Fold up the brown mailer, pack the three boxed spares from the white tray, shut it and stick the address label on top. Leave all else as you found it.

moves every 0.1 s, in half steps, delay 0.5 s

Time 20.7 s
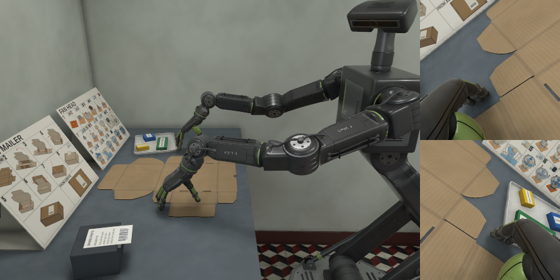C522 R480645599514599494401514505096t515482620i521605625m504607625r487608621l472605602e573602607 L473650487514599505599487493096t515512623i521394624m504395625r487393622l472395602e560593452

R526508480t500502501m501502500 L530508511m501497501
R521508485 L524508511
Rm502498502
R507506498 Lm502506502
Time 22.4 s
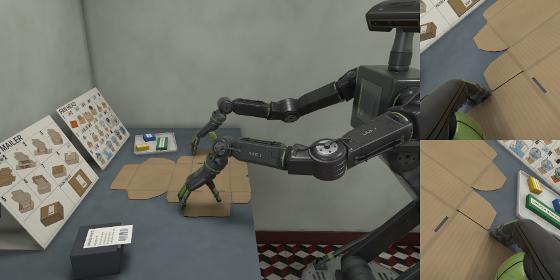C522 R501650596512599494401512505096t515488623i521606624m505604626r487607622l472605602e594608607 L495650487512599504599488493096t515512623i521394624m506398626r487393622l472395602e579595448

Rm500512500 Lm499486500
Rm500514500 Lm499484500
Rm500514499 Lm499483499
Rm500514499 Lm499484499
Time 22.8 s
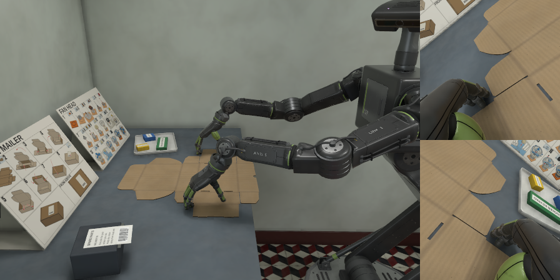C522 R500650595512599494401513505096t515488623i521606624m504593626r487607622l472605602e594607606 L493651488513599504599487494095t515512623i521394624m505409626r487393622l472395602e579594449

Rm500513499 Lm499485498
R500500500500500500500m499511499 L500500500500500500500m500488498
R502500501 L502500499
R532504497499500498500 L528502497
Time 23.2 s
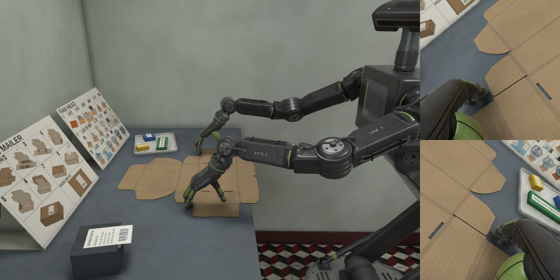C522 R501650595512599494401512505096t515488623i521606624m504601626r487607622l472605602e594607606 L494650488513599504599487493096t515512623i521394624m504400626r487393622l472395602e579594449

R571506491499502496500m500501500 L561506497499502496500m500500501
R588506492m501494501 L576506495m500505502
R582506496500502494500m501491502 L574504496501502496500m500510503
R576506497m500489502 L568506496501502496500m500511503
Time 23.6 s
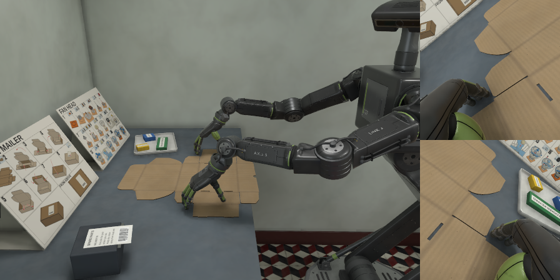C522 R500650595511599494401512505096t515488623i521606624m504613625r487607622l472605602e594607606 L494651488512599504599488493096t515512623i521394624m504386624r487393622l472395602e579595448

R571506497499502496500m500489502 L564506495m500512502
R552506498m500488503 L547506497500502494500m500513502
Ri500499500m500488503 Lm500514502
R508506500m500489503 Lm500512502
